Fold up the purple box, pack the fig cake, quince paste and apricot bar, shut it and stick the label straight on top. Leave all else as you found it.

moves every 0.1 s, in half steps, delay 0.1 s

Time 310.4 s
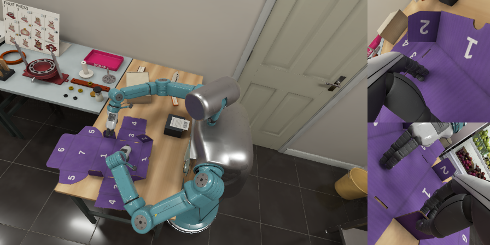C551 R439753420484599501493500400009t516535625i521558626m504560625e504712481 L465767386498600504492504400096t515512622i521394624m505398626e500733303

R547502497500500480500t500506500i500493500m500495500
R547510497500500482500t500506500m500495500 Lm501510502
R547520497499500486500m500495500 Lm501509502
R545526497499500490500t500504499i500496499m500499500e518510518 Lm501508502
R538534498t500505498m500499499e520512518 Lm501507502
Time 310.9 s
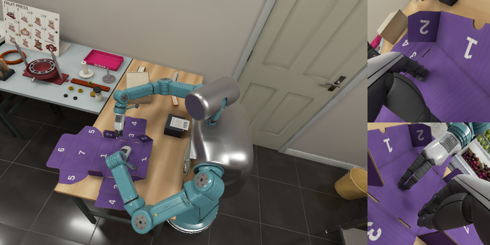C551 R452755419498600500493500400000t515541625i521552626m504553626e507713485 L465767386498600504492504400096t515512622i521394624m505398626e500733303

R530538497e519514514 Lm501506502
R520536498 Lt499496501
R510528499t500505498 Lm502505502
R504522500i499496498 Lm501504502
R500516502 Lm501503502
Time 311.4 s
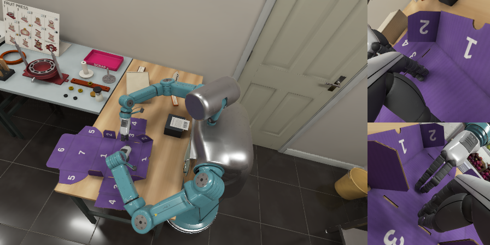C551 R459763419500600500493500400000t515542624i522552626m504552625e511716488 L465767386498600504492504400096t515511622i521394624m504398626e500732303

hold
Rt501505499 Lm501502502
Lm501501502
Ri500496499
Rt501504498 Lm501500501
Lm501499501
hold
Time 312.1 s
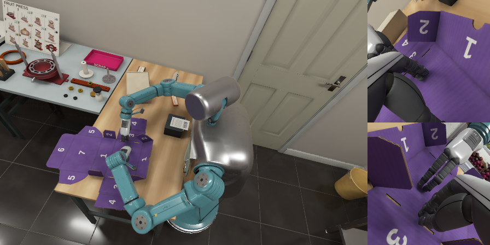C551 R459764419500600500493500400000t515543624i521552626m504552625e512717488 L465767386498600503492503400096t515510622i521394624m504397626e500732303

Lm501498501
Lt500497500
Ri500497499 Lm501498501
Lm501497501
hold
Lm501497501
Lt500498501
Rt500504499 Lm501496501
hold
R496502500t500502499i499498499m500501500 Lt501498501m501495501
R492498499t500494500i500506500m500507501 Lm501494501
R486494501t500484500i501515500m500515501
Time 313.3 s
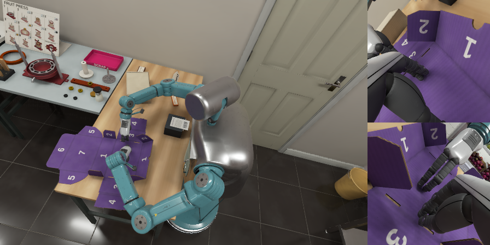C551 R459764419500600500493500400000t514542624i522552626m504553625e512717488 L465767385498600503492503400096t515510623i521394624m504396625e500732303

R480488502t500481500i501518500m500516500
R474486503i500514500m500511500 Lt501498500m500493500
R470484503i499507500 Lm500492500
R466484502500500502500t501498500i499502499
R462484502499500506500
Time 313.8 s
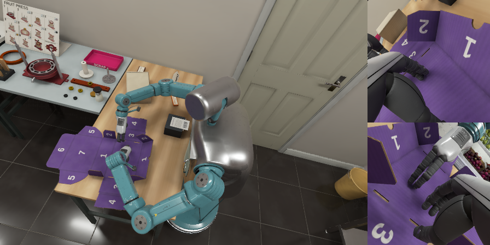C551 R453760419500600500493500400032t514523624i522571626m504570625e509715485 L465767385498600503491503400096t515509622i521394624m504395626e500732303

R456484501501500510500 Lm500492499
R451484503501500512500
R449484503501500512500
R451486503501500512500 Lm500493500
R454488501501500512500
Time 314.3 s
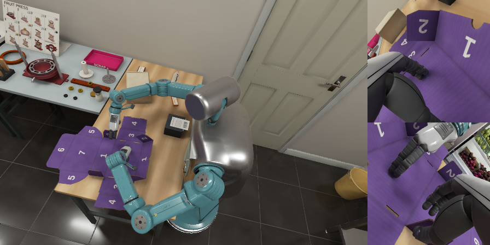C551 R442755420490600501493500400032t515523624i521571625m504570625e504713481 L465767385498600502491502400096t515509622i521394624m504393625e500732303

R460498502501500510500
R468508503501500508500
R480512502
R488510501500500502500 Lt502499500
hold
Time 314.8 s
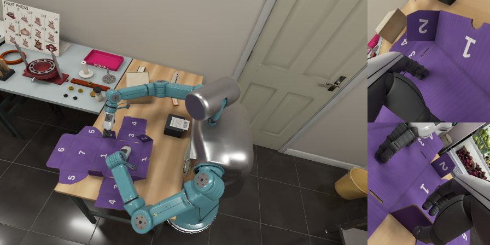C551 R434755420483599501493500400032t515523624i521571625m504570625e502712477 L465767385498600502491502400096t515509622i521394624m504393625e500732303

hold
R498504502 Lm500494501
R498504502
hold
Lt502499501m499494500
Rt500501500m500499500
Rt500505500i500497500m500495500
hold
